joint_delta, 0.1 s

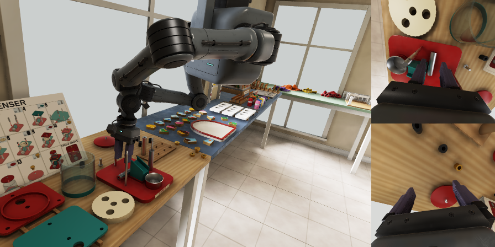R joints -25 -4 7 129 14 -99 2, 294 -288 78, 10 3 -99, 40 92 7, 94. L joints 89 12 -118 101 -65 -11 29, 407 51 107, 8 5 -100, 50 -86 0, 36. Torso joints 638. Base. Camera 632 794 550, -51 -79 -35, -86 50 12

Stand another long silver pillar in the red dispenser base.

R500500500500500500499500 L496499498498502497500500 B500500500
